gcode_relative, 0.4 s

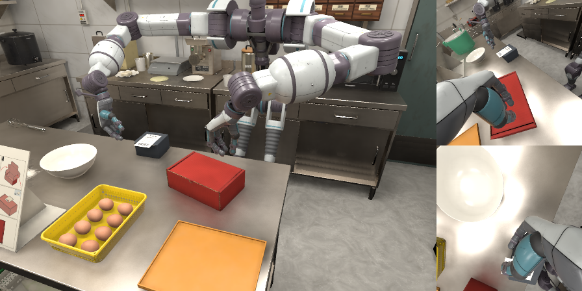R 628 -442 928, 23 88 -41, -11 -39 -91, 21, tips 21 29 153, 22 87 155, 9 54 93. L 671 89 981, -11 18 -98, 6 98 17, 13, tips 21 -41 153, 30 -74 155, 5 -75 154. Base. Camera 1443 409 1464, -79 -37 -49, -41 91 -2

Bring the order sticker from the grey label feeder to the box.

T1 G91 G1 X-0.2 Y-0.6 Z0.0 A0.0 B0.0 C0.0 S21.6
T2 G91 G1 X-6.0 Y-5.5 Z-2.0 A-0.2 B-5.4 C-7.9 S12.0
